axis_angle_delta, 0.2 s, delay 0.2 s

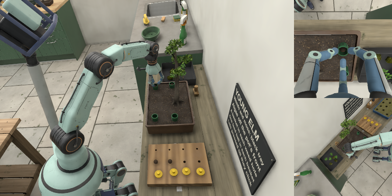R 546 187 134, 1 0 -100, 87 48 0, 30, tips 0 -22 146, 20 11 147, -20 12 146. Base. Camera 118 -694 911, 28 68 -68, 87 -47 -12

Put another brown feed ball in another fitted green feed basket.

position: -2.0 -3.4 2.9; rotation: -0.67 -0.74 0.02 0.5; gripper: 3.4; thumb: 0.0 -0.3 0.0; index: 0.2 0.1 0.0; middle: -0.2 0.1 0.0
base: 0.0 0.0 0.0
